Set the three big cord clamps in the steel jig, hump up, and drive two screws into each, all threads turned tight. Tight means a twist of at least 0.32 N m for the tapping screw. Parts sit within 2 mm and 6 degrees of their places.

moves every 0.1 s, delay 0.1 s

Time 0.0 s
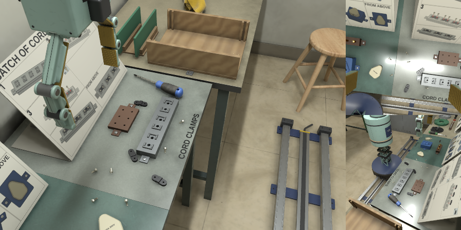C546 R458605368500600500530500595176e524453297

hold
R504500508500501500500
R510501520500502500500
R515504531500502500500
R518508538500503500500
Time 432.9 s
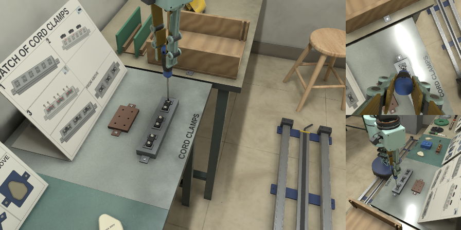C546 R493629435500600500565500424032e534483343

R500505500500506500500
hold
R501505500500504501500
hold
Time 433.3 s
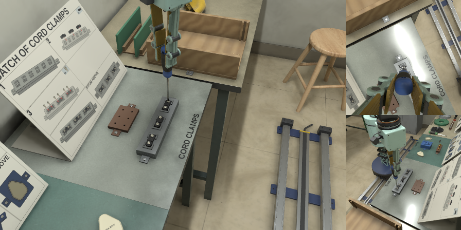C546 R493629435501600500563500423032e534483343

hold
R500503500500495500500
R501501500500489500500
R501497500500492501500
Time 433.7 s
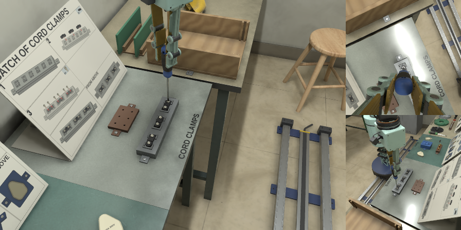C546 R493629435501600500568500427032e534483343

R501493500
R500489500
R500489501
R502491504502501504500
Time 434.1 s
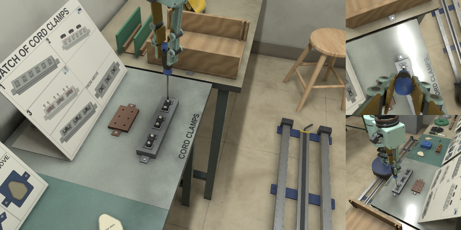C546 R493626435499600500572501430032e535481342

R504495507505503510500
R508498507507506516500
R510502507507510518500
R511504506505514519500
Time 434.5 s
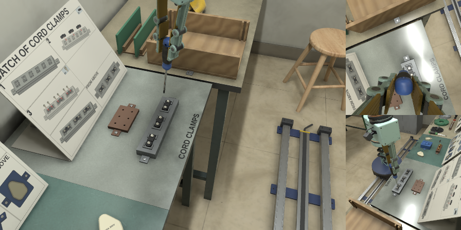C546 R495625437484598509565517426032e545474339

R510506505502517518500
R510507505500519517500
R509508503498520515500
R508509502496520515500
